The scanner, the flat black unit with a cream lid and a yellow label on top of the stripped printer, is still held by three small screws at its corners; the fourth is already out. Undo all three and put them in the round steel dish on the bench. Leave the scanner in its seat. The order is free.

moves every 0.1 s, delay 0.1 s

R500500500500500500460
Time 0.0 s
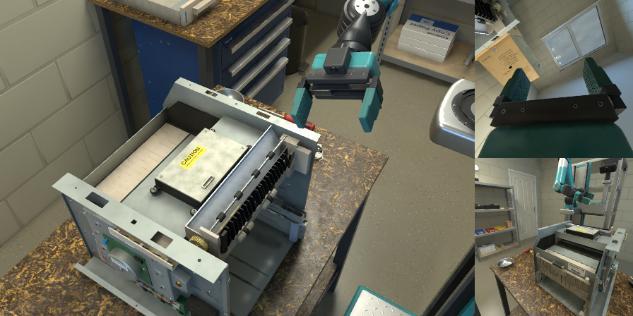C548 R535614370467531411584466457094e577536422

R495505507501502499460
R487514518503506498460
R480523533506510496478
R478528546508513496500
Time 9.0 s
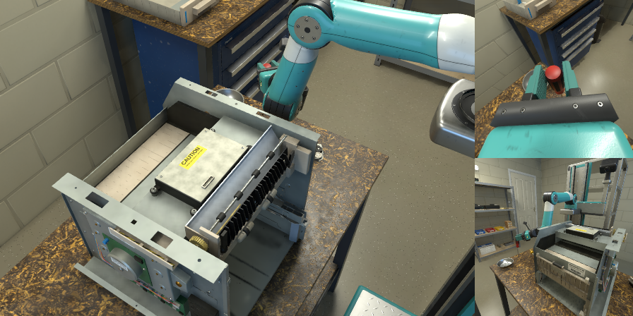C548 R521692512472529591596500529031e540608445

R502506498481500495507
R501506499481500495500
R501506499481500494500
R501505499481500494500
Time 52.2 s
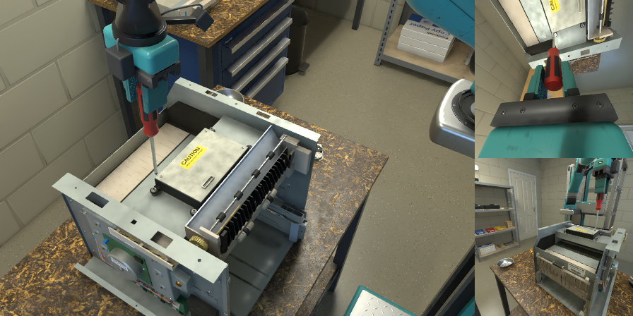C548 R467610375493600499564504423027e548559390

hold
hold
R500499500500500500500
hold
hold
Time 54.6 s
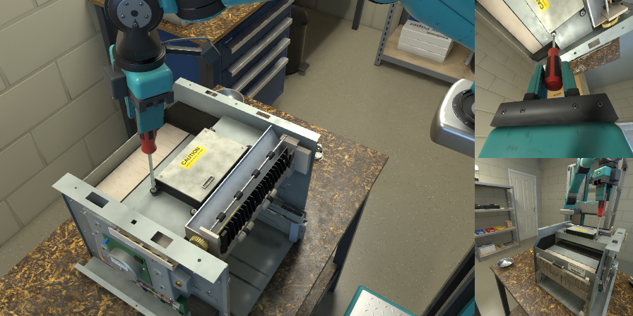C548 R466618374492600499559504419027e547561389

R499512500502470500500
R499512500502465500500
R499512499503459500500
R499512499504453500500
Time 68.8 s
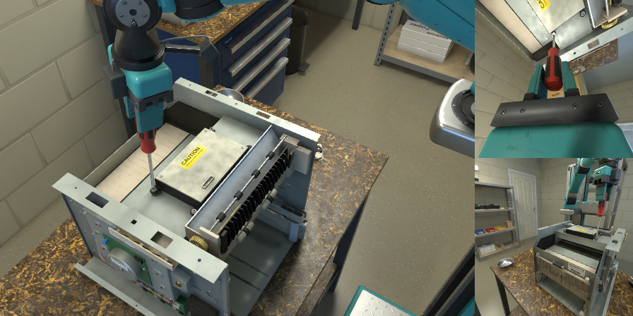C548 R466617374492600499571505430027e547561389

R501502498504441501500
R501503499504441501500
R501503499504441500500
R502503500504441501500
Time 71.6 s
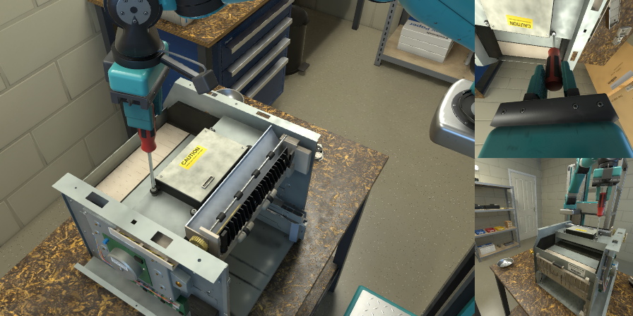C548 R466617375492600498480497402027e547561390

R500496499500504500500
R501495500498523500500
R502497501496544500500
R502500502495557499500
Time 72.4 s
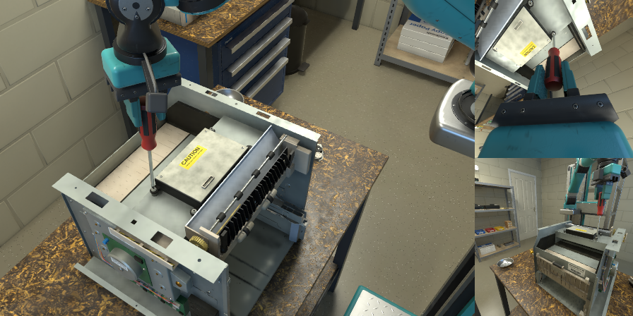C548 R467616375492600499405492470027e548559390

R502499499495558499500
R502499499495559499500
R501500498495560499500
R501500498495560499500
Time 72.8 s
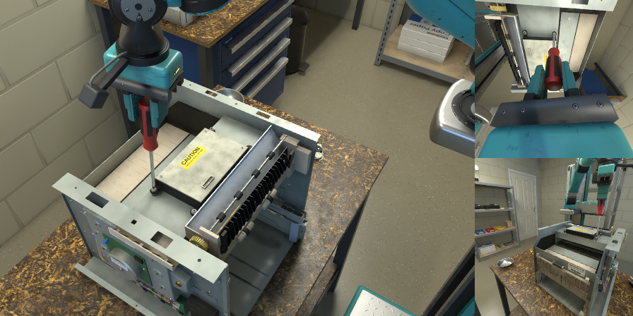C548 R468616375492600498414494552027e548559390

R501500498496558499500
R500499499496558499500
R500499498495558499500
R499500498495560499500
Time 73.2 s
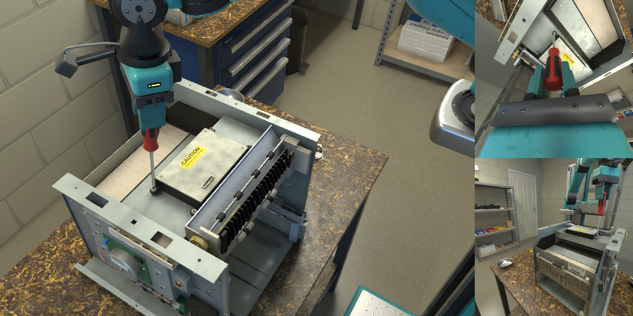C548 R468616374492600499481500598027e548559389

R499500499495559499500
R499500499496559499500
R499499499496560500500
R498500499495559500500
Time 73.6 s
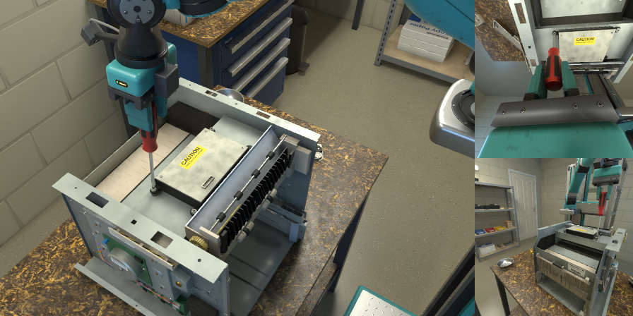C548 R468616374493600499561506579027e548560389

R498500500495559500500
R498500501495559499500
R499499500495559499500
R499499501495558499500
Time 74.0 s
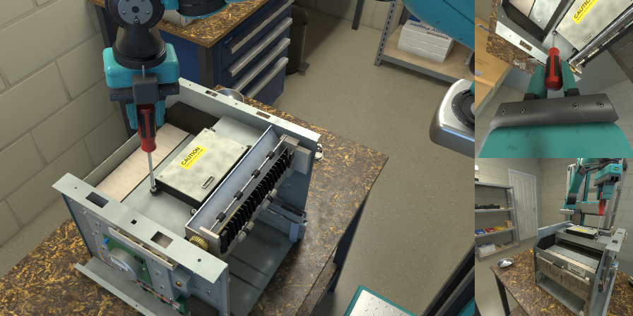C548 R467616374492600498599508506027e547560389

R499499501496558499500
R498500501496559499500
R499500501496555500500
R500499501497536500500
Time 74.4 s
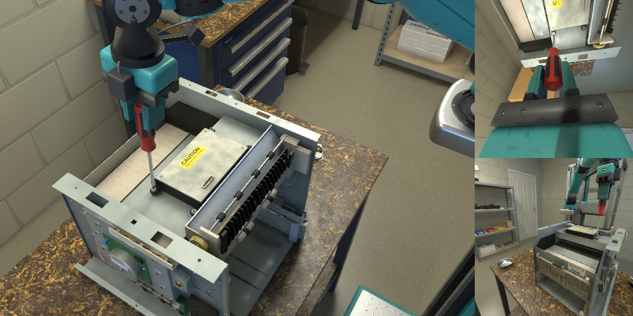C548 R466616374492600499572505431027e547561389

hold
R500501500
R500503500500500500500
R500504500
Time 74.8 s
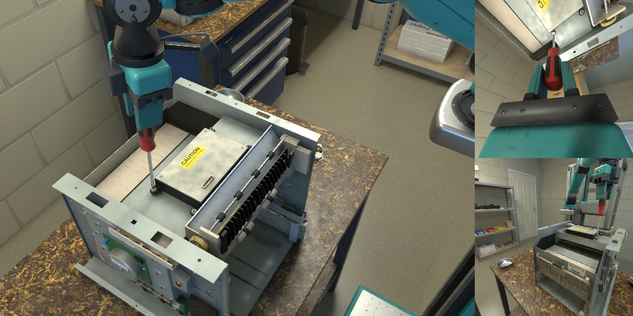C548 R466617374492600498555503417027e547561389

R499505500
hold
hold
hold
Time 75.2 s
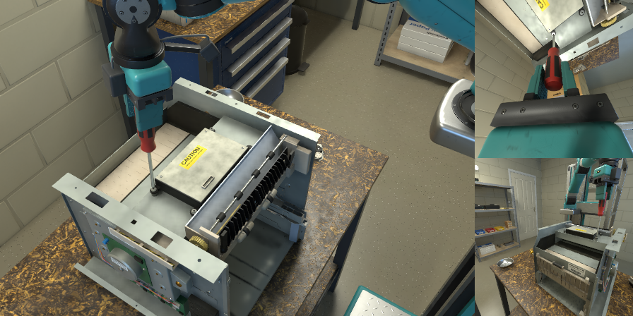C548 R466617374492600498555503416027e547561389

R500502500
R500499500
R500498501
hold
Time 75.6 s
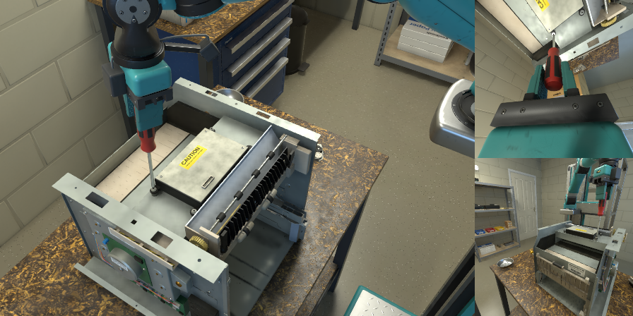C548 R466617374492600498555503416027e547561389

R500500501500501500500
R500503500
R500504500
R500504500
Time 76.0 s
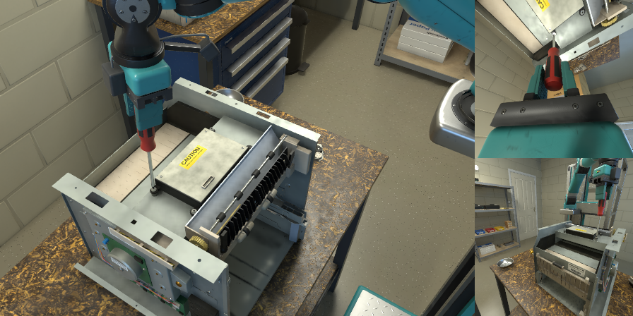C548 R466617375492600498554503416027e547561390

hold
hold
hold
R500502499502476500500
R500502498504453501500
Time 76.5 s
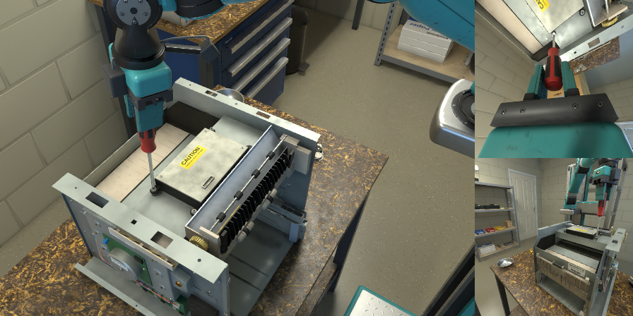C548 R466617374492600498563504423027e547561390

R501502498505442501500
R501502498504440501500
R501503499504439501500
R501503499504441501500
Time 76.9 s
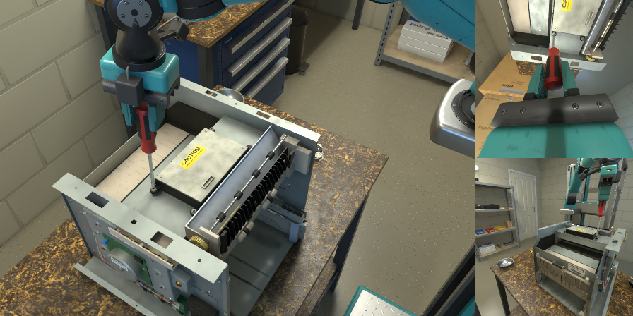C548 R467617374492600499600508495027e547560389

R501503499505441501500
R501503500504441501500
R501503500504441501500
R501503501504439500500
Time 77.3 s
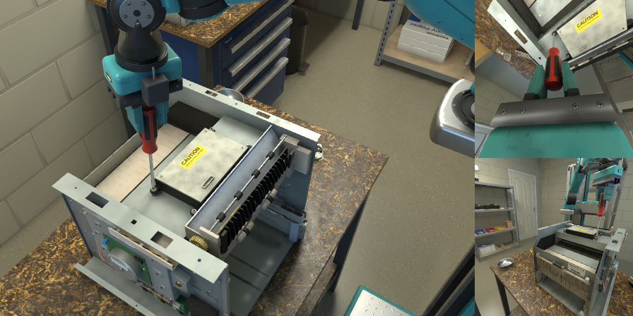C548 R467617374492600498570507571027e548559389

R501503500505440501500
R501503501504439501500
R501502501504440501500
R500502501505441500500
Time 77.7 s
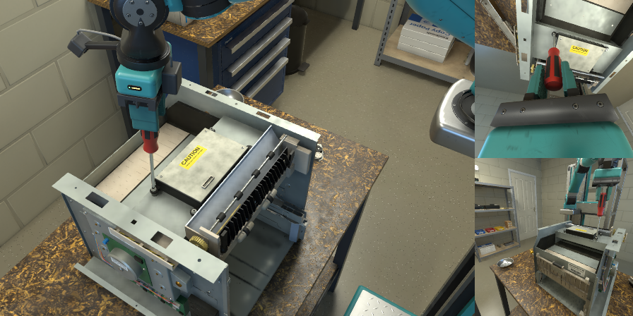C548 R468617375492600499493501600027e548559389

R500502501505441500500
R499502501504441500500
R499502502504441500500
R499502501504440501500
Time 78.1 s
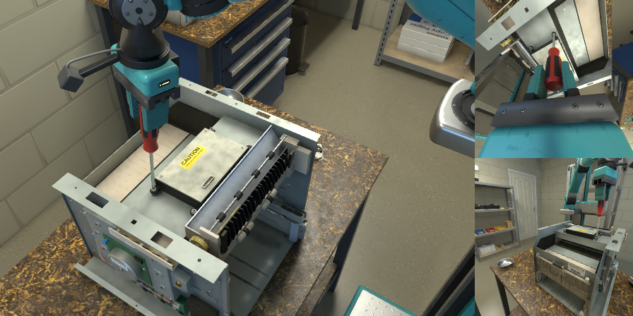C548 R468617375492600499421494561027e548559390

R499502501504440501500
R498502501505441501500
R498502500505440500500
R498502500505440501500
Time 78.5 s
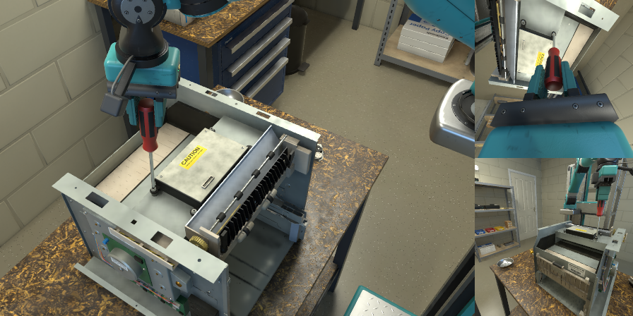C548 R467617375492600499402492482027e548560390

R498502500505440501500
R498502499505441501500
R498502499505441500500
R499502499504445501500
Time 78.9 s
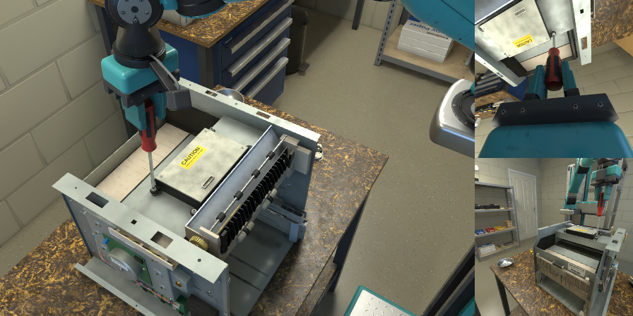C548 R466617375492600499449495414027e547561390

R499502499503464501500
R500502499501485500500
hold
hold
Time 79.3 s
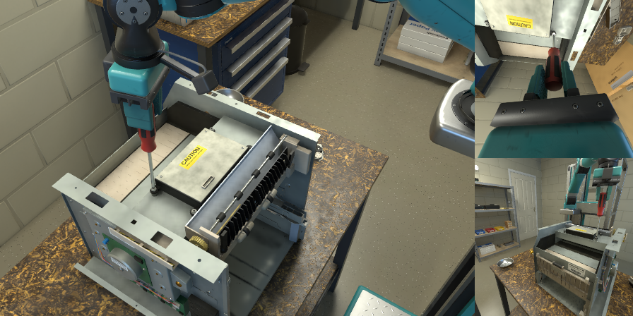C548 R466617375492600499479497402027e547561390

R500499500
R500496500500504500500
R501495501498523500500
R501497501496545500500
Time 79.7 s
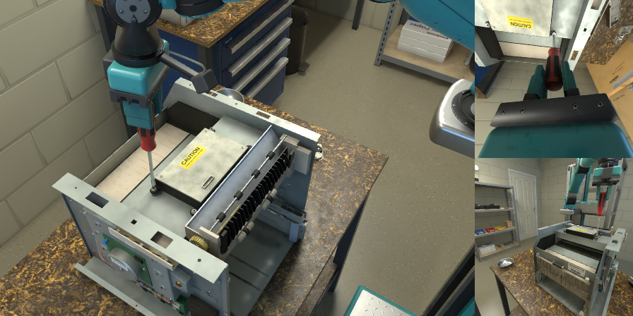C548 R466616375492600499467496406027e547560390

R501500501495556499500
R502500500495558499500
R502500500496558499500
R502500500496558499500
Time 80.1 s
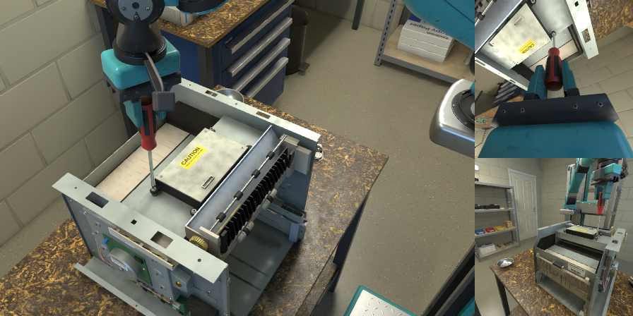C548 R467616375492600499409492459027e548559390

R502500499495559499500
R502500500495559499500
R502500499495558499500
R501500499495558499500
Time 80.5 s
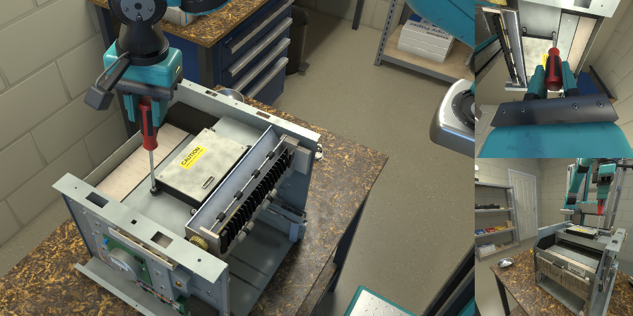C548 R468616375492600498409494542027e548559390

R501499498495559499500
R501499498495560499500
R501500498496558499500
R500499498496558499500
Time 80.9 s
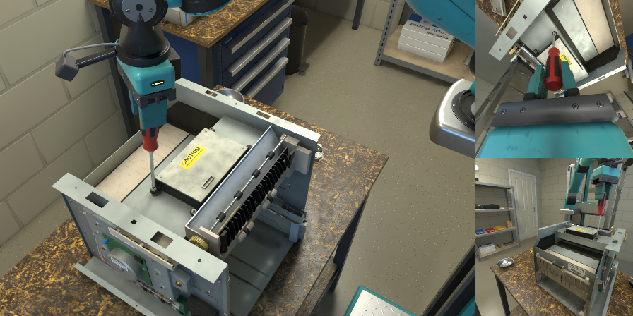C548 R468616374492600498470499595027e548558390

R499500498495560499500
R499499499495559499500
R499499499495560499500
R498500499496559499500
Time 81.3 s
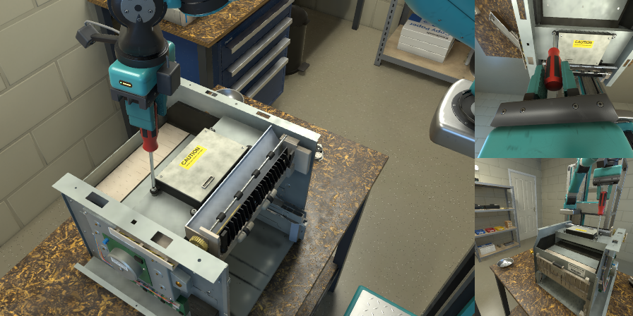C548 R468616374493600498553505585027e548559389

R498500499496558500500
R498500500496559500500
R499499500495560500500
R498500500495559499500
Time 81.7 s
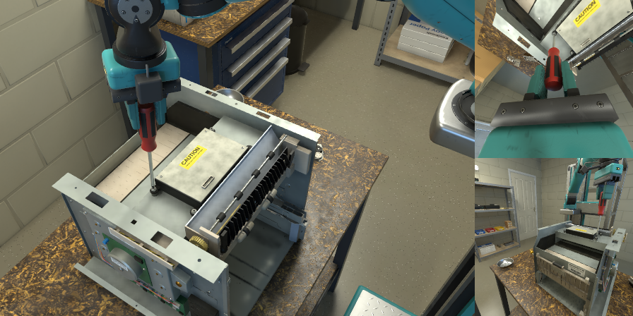C548 R467616374492600499598508518027e547560389

R498500501495559499500
R498500502495558499500
R500499502495558500500
R500499501496555500500
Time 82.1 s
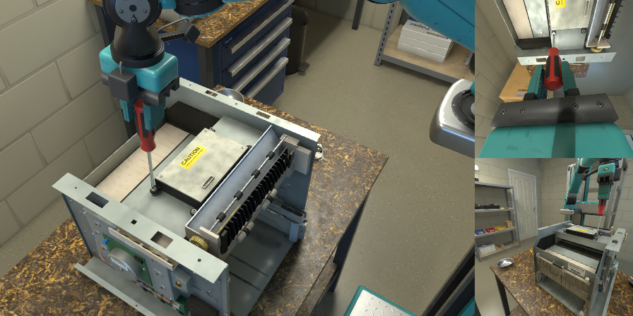C548 R466616374492600498578505438027e547561390

R500499501498536499500
R499500500
R500502500500502500500
R500502500
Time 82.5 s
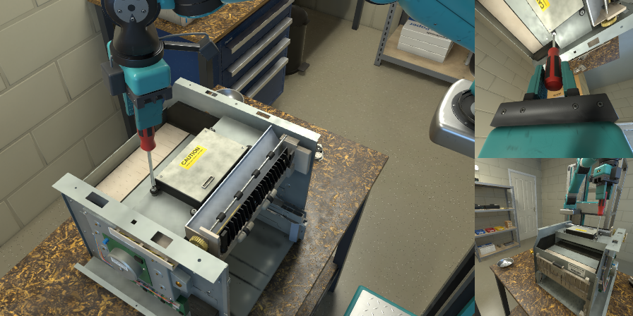C548 R466616374492600499555503416027e547561389

R500503500
R500504500
R500503500
hold
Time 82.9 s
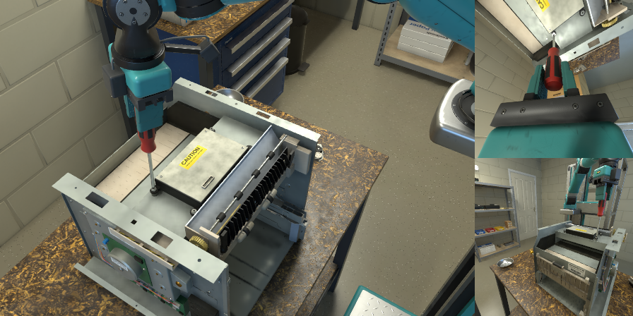C548 R466617374492600499555503416027e547561389

hold
R500502499502477500500
R500502499503454500500
R501503499504442501500
R501503499504441501500
